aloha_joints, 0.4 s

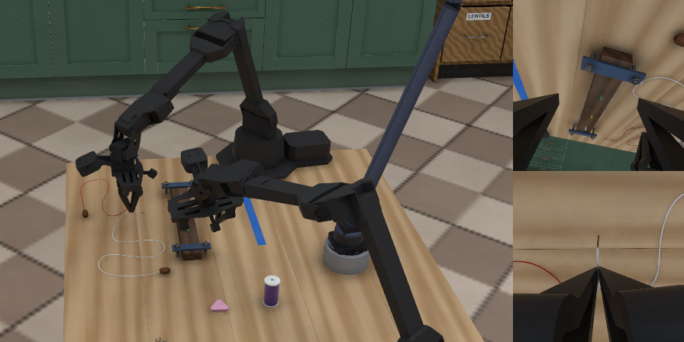R joints 32 21 95 0 63 35, 432 -244 847, 1 0 -100, 6 100 0, 1. L joints 60 33 72 22 49 -35, 308 -72 898, -2 -54 -84, 99 9 -8, 66. Camera 670 1392 1888, -27 -83 -49, -96 29 5
[1.042, 0.570, 1.265, 0.392, 0.856, -0.602, 1.00, 0.550, 0.375, 1.659, -0.008, 1.101, 0.610, 0.01]

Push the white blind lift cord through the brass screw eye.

[1.042, 0.570, 1.265, 0.392, 0.856, -0.602, 1.00, 0.629, 0.284, 1.801, 0.001, 1.069, 0.827, 0.00]
